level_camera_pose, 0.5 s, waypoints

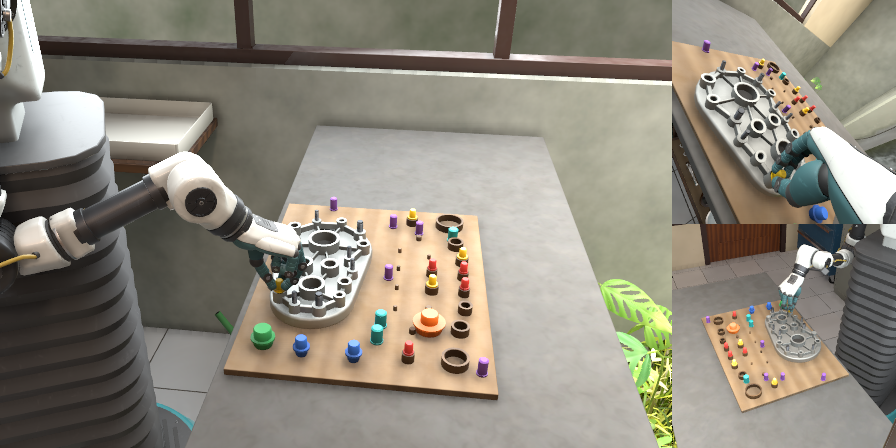R -91 616 874, 5 100 1, 94 -5 34, 2, tips 16 37 124, 25 53 126, 6 56 125, -10 43 56, -22 42 51. Base. Camera 687, 0 50 86, 100 0 0
R477654469505600501594495534002t500500500i500500500m500500500r500500500l500500500 B500500500

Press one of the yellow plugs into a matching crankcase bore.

R477653469505600501594494534013t500492500i500509500m500507500r500500501
